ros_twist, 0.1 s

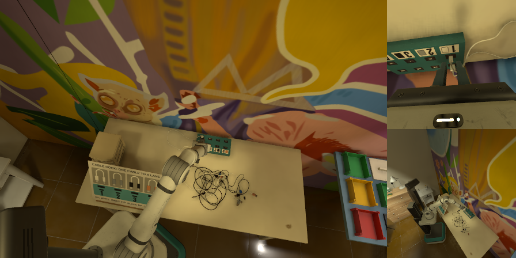R 763 135 823, 47 27 -84, -47 88 2, 20. Base. Camera 173 -166 2194, 41 26 -87, 62 -78 6

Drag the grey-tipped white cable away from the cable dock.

twist: {linear: {x: -0.098, y: -0.024, z: 0.042}, angular: {x: 0.29, y: 0.46, z: -0.48}}
gripper: {position: 0.020}
cmd_vel: {linear: {x: 0.000, y: 0.000}, angular: {z: 0.00}}
